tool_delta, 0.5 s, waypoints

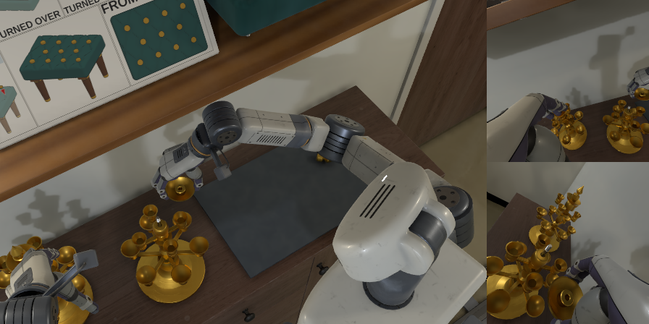R -134 1069 655, 0 100 0, -98 0 -21, 54, tips 15 12 124, 24 82 125, 6 80 125, -10 42 56, -22 42 51. L -268 830 335, 25 94 23, 68 0 -73, 96, tips 15 12 123, 21 -106 124, 4 -106 125, -13 -107 122, -28 -104 102. Base. Camera 1351, 1 83 56, 100 -1 0

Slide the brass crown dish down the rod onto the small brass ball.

R538562466500500500485t500508499i499497500m500496499r500500500l501499501 L499500500500500500500 B500500500
